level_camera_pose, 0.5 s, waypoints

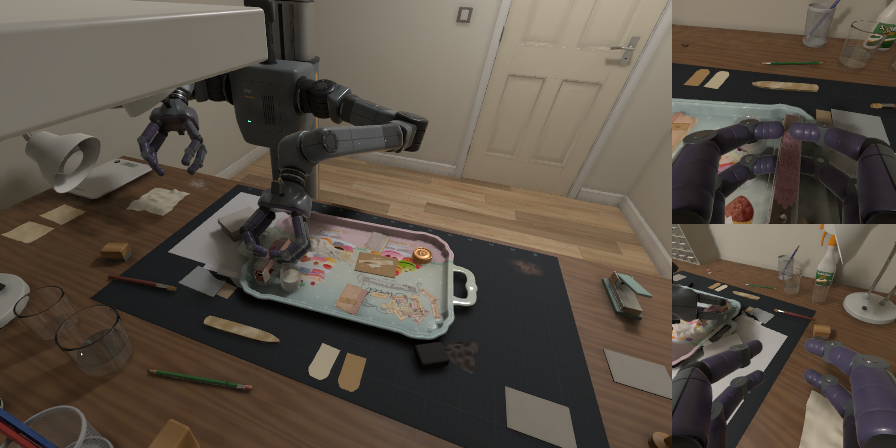R -394 363 730, 13 57 -81, -99 0 -16, 53, tips 22 -36 176, 22 36 176, -22 36 176, -22 -36 176. L -124 468 495, -18 62 -76, -97 0 23, 4, tips 22 14 152, 22 -10 153, -22 -13 154, -22 15 155. Camera 506, 2 59 81, 100 -3 0
R401591433513557419401500484053t500500500i500500500m500500500r500500500 L469617374482562424403500523004t500500500i500500500m500500500r500500500

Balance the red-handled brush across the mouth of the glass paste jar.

L469617374482562424403500523018t500510503i500490501m500494499r500503499
